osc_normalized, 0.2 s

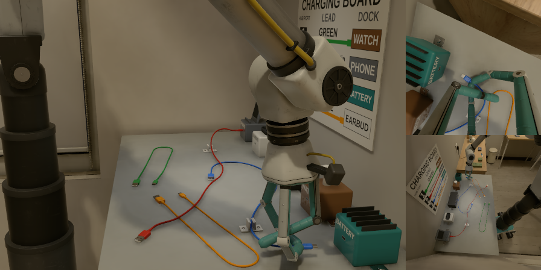R 364 -563 -1, 14 -3 -99, -92 36 -14, 31, tips 0 53 154, 6 -2 168, -6 -3 168. Base. Camera -8 -1017 362, 40 88 -27, 91 -41 0

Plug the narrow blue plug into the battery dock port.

[0.091, -0.023, 0.025, 0.010, 0.008, 0.060, 0.60, 0.000, 0.000, 0.000, 0.000, 0.000, 0.000, 0.000, 0.000, 0.000, 0.000, 0.000, 0.000]
